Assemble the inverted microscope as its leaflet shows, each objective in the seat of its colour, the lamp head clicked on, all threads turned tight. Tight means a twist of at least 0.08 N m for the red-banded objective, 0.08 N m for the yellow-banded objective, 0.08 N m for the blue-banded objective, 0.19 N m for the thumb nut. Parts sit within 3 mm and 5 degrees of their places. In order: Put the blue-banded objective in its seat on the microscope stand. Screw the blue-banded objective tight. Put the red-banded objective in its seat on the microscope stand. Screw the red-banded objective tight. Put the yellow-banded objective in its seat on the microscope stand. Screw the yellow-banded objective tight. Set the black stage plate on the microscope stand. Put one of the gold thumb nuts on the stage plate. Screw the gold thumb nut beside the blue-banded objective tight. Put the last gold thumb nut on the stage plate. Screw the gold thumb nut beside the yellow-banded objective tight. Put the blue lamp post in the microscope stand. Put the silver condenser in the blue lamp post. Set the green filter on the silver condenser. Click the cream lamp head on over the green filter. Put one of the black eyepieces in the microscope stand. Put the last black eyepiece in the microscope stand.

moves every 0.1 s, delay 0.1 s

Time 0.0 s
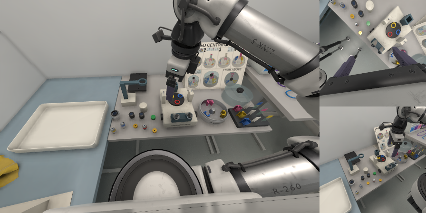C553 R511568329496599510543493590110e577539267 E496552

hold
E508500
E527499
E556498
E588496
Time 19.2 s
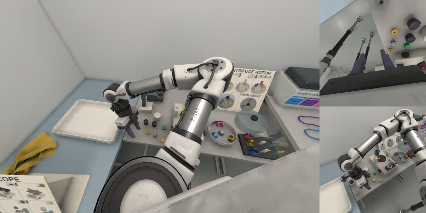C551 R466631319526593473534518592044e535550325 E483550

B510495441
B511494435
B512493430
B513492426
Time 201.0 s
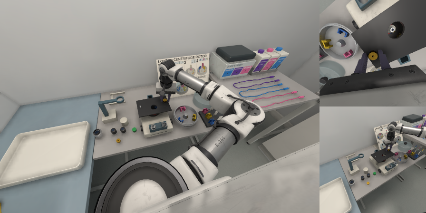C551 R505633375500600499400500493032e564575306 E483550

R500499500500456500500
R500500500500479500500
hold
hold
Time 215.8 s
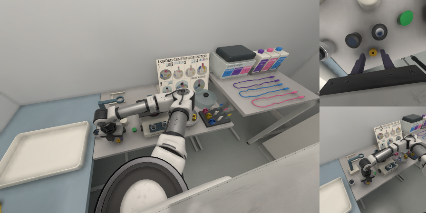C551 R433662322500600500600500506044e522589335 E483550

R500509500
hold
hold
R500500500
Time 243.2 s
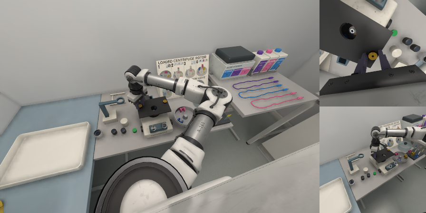C551 R466635364500600500444500417032e547575323 E483550

R500500500500500500468
hold
hold
hold
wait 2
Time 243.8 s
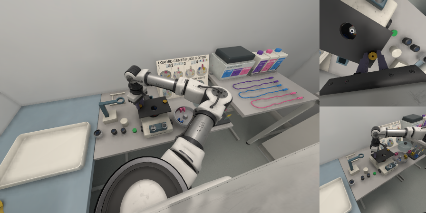C551 R466635364500600500444500417024e547575323 E483550

R500500500500505500500
R500500500500524500500
R500500500500543500500
R500500500500551500500e500501500
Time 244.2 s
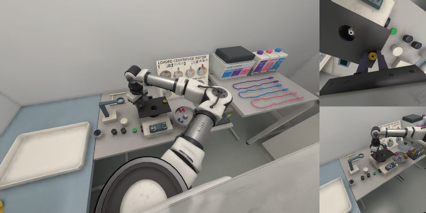C551 R466635364500600500426500433024e547575323 E483550

R500500500500552500500
R500500500500552500500
R500500500499552500500e501503500
R500500500499552500500
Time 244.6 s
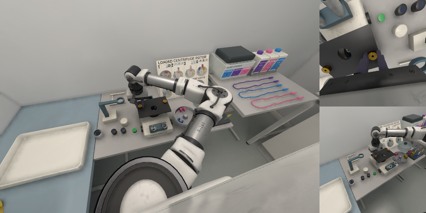C551 R466635364500600500400500494024e547575323 E483550

R500500500500552500500
R500500500500552500500
R501500500500552500500
R501500500500552500500e500502500
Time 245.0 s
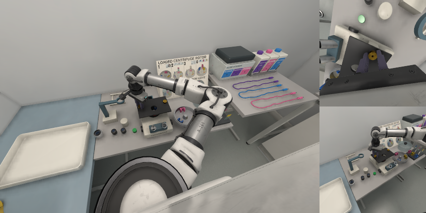C551 R466635364500600500432500573024e547575323 E483550

R501500500499552500500
R501500500499552500500
R501500500500553499500
R501500500500553499500
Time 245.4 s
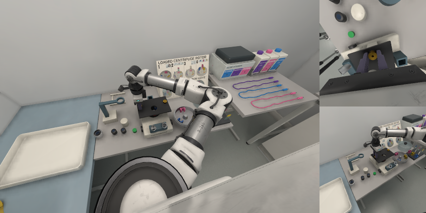C551 R466635364500600500502500600024e547575323 E483550

R501500500499552499500e499502501
R501500500499552500500
R501500500500552500500
R501500500500552500500
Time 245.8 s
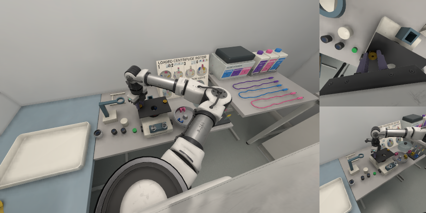C551 R466635364500600500565500576024e547576323 E483550

R501500500500552500500
R501500500499552500500e500502500
R501500500499552500500
R500500500500552500500
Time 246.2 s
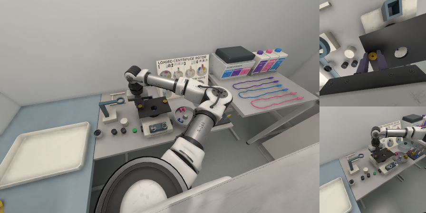C551 R466635364500600500600500499024e547575323 E483550

R500500500500552500500
R500500500500552500500e501503500
R501500500499552500500
R501500500499552500500
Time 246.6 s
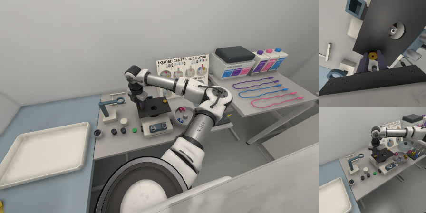C551 R466635364500600500571500429024e547576323 E483550

R500500500500553499500
R500500500500553499500
R500500500499547500500
R500500500499528500500e500503501
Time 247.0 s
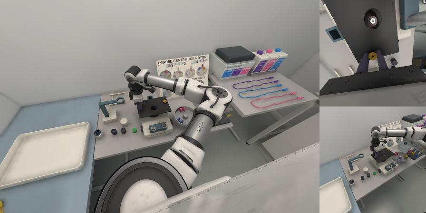C551 R466635364501600500510500400024e547575323 E483550

R500500500500510500500
hold
hold
R500500500500500500510
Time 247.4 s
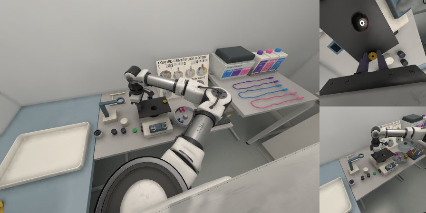C551 R466635364500600500484500401024e547576323 E483550

R500500500500500500509
hold
hold
R500500500500495500500
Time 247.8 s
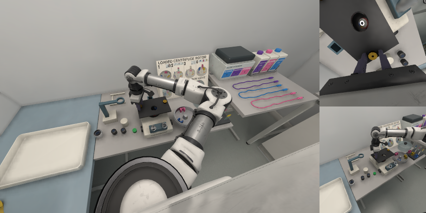C551 R466635364500600500484500401033e547576323 E483550

R500500500500476500500
R500500500500457500500
R500500500500449500500
R500500500500448500500
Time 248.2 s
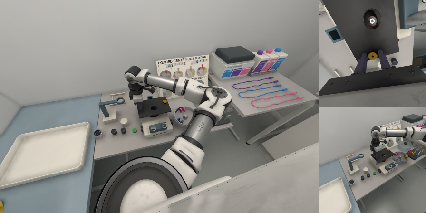C551 R466635364500600500527500404033e547575323 E483550

R500500500500448500500
R500500500500448500500
R500500500500448500500
R500500500500448500500e501504500
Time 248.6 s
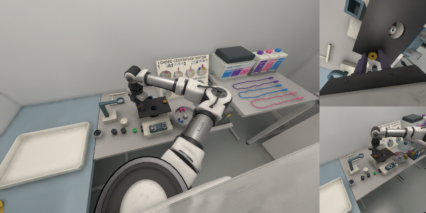C551 R466635364501600499591499459033e546575323 E483550

R500500500500448500500
R500500500500448501500
R500500500500448501500
R500500500500448500500
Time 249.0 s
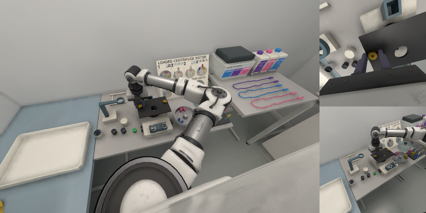C551 R466635364500600499597500526033e546576323 E483550

R500500500501448500500
R500500500500448500500
R501500500500448500500
R500500500500448500500
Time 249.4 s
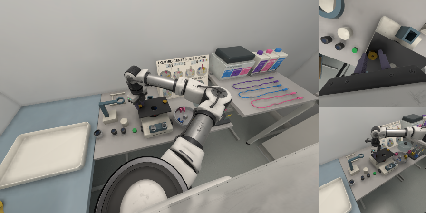C551 R466635364501600500542500591033e546575323 E483550

R500500500500448501500
R500500500500448501500
R500500500500448500500e500504501
R500500500500448500500
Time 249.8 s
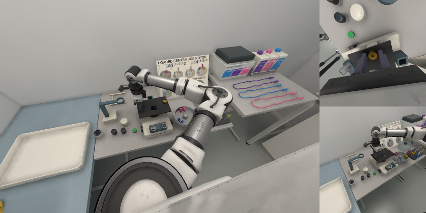C551 R466635364500600500476500597033e547575323 E483550

R500500500500448500500
R500500500500448500500
R500500500500448500500
R500500500500448500500
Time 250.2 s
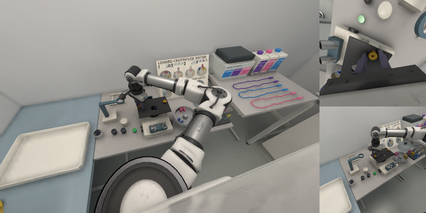C551 R466635364501600500415501552033e547575323 E483550

R500500500500448500500
R500500500500448500500
R500500500500448500500
R500500500500448500500
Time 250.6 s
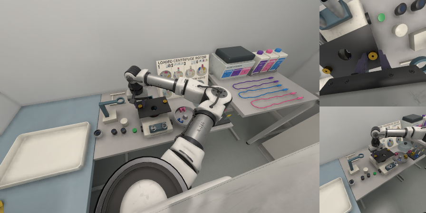C551 R466635364501600500405501468033e546575323 E483550

R500500500500448501500
R500500500500453500500e501504500
R500500500500471500500
hold
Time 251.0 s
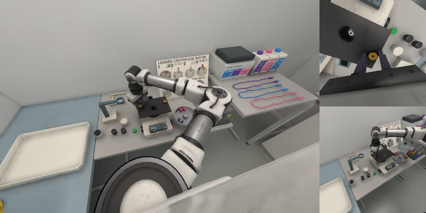C551 R466635364501600500443500418033e547576323 E483550

R500500500
hold
R500500500500500500467
hold
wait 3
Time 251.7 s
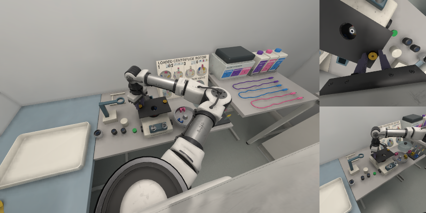C551 R466635364500600500444500417033e547576323 E483550

hold
R500500500500505500500
R500500500500524500500
R500500500500542500500
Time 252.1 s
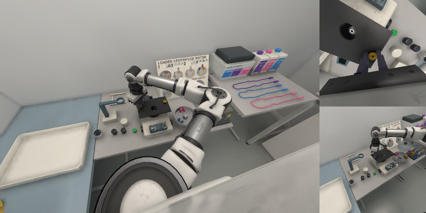C551 R466635364500600500442500419023e547576323 E483550

R500500500500550500500
R500500500500552500500
R500500500500552500500
R500500500500552500500e500502500
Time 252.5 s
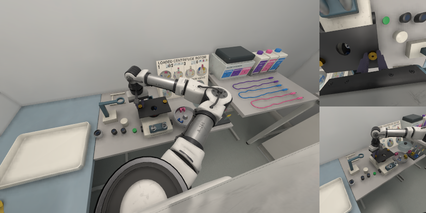C551 R466635364500600500401500484023e547575323 E483550

R500500500500552500500
R500500500499552500500
R501500500499551500500
R501500500500551499500e500503501
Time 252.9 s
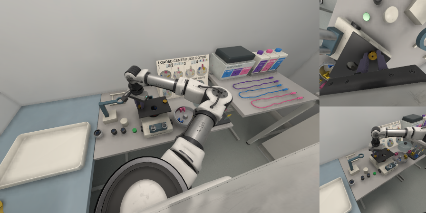C551 R466635364500600500418500558023e547575323 E483550

R501500500500552499500
R500500500500552500500
R500500500500552500500
R500500500500552500500
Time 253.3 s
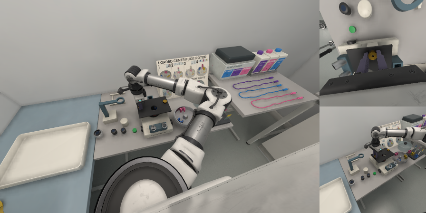C551 R466635364500600500472500596023e547576323 E483550

R500500500500552500500
R500500500500552500500
R500500500499552500500e500503501
R500500500499551500500
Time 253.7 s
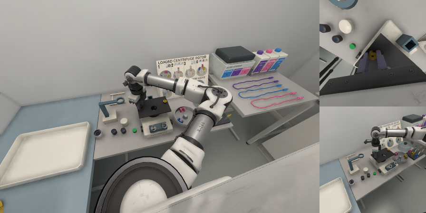C551 R466635364500600500547500588022e547575323 E483550

R500500500500551500500
R500500500500552500500
R500500500500552500500e500502501
R500500500500552500500
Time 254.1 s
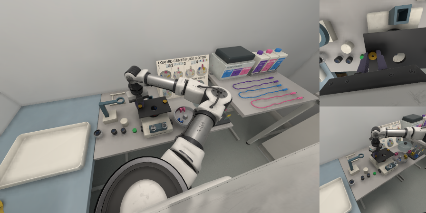C551 R466635364500600500598500521022e547575323 E483550

R500500500500552500500
R500500500500549500500
R501500500500536500500
R501500500500523500500
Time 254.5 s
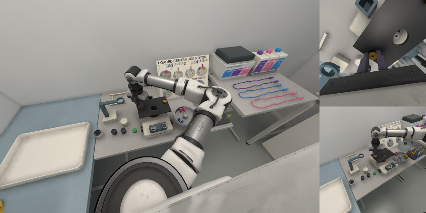C551 R466635364500600500590500456022e547575323 E483550

R501500500500518500500
R500500500500516500500
R500500500500510500500
hold
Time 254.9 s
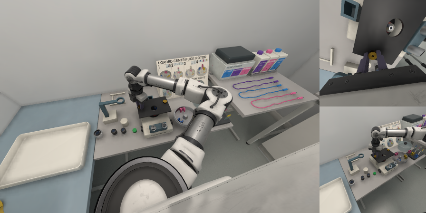C551 R466635364500600500573500431022e547575323 E483550

hold
R501500500500501500524
hold
hold
hold
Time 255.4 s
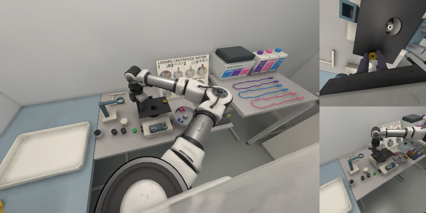C551 R466635364500600500572500431026e547575323 E483550

hold
hold
R499498500
R500492500e500500500
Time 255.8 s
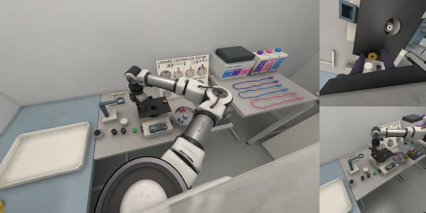C551 R466635364500600500572500430046e547575322 E483550

R500484500500498500500
R498470500500488500500
R494459499500477500500
R490456499500470501500
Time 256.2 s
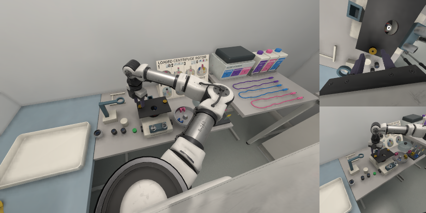C551 R465623364500600500583500444046e546570323 E483550

R486460500500468501500
R481466500500468500500
R478470500500468500500
R476474500500467501500e481483509
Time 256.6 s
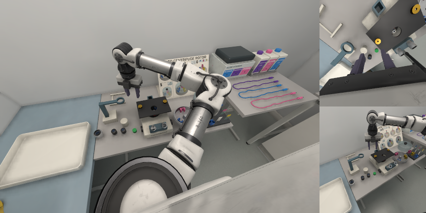C551 R457607364499600500599501488046e539563327 E483550

R473478500500467502500e480480508
R472482500501467501500
R470485501501468501500
R469489501501468501500
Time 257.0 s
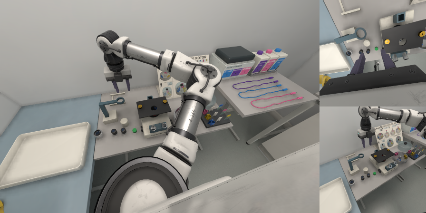C551 R447599364498600500595502531046e532557330 E483550

R468493501501468501500
R467497501502467501500
R467502502502467501500
R467507502501468501500
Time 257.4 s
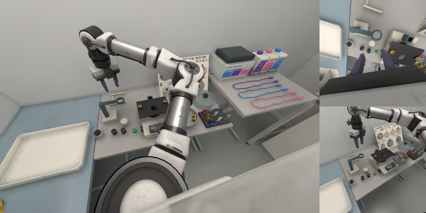C551 R433597365497600500569502572046e520557335 E483550

R468511501501468502500
R469516500502468502500
R470521500502468501500
R472526500502467501500
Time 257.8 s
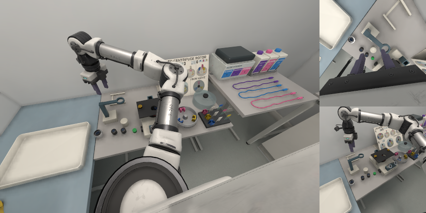C551 R419603365496600500527502596046e508561339 E483550

R475530500502468501500
R480532500502472501500
R486530500501477501500
R492523500501484501500
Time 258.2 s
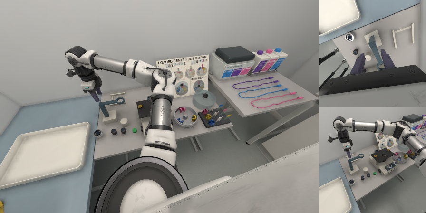C551 R409616365495600500483500599046e499568341 E483550

R496516500501490501500
R498508499500495501500
hold
R500500500500500500500
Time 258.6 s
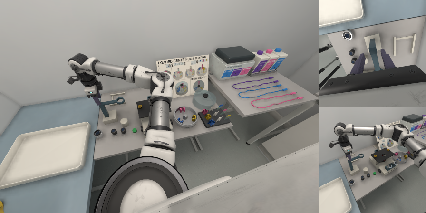C551 R407622364494600499470499595046e498572341 E483550

hold
R500501500
R500506501
R500513501
R500518501500501499500
R499520500
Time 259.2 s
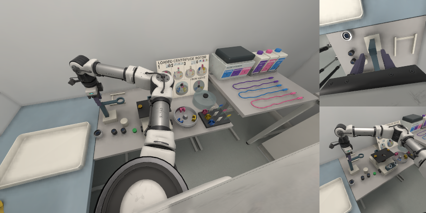C551 R407624365494600499470499595046e498574341 E483550

R499519500
R499515500e500511500
R500510500
R500506500
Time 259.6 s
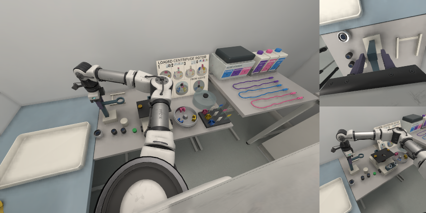C551 R407631365495600499471499596046e498577341 E483550

hold
hold
hold
R500501500499500500460
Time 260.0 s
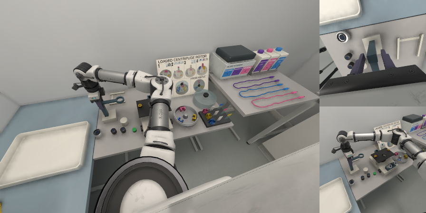C551 R407632365495600499471499596046e498577341 E483550

R500500500499500500460
R500500500500500500460
hold
R500500500500500500460
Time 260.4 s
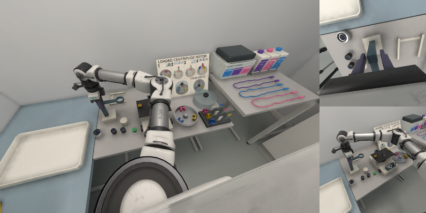C551 R407632365495600499471500596027e498577341 E483550

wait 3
R500499500
R500495500
R501489500
R501482500
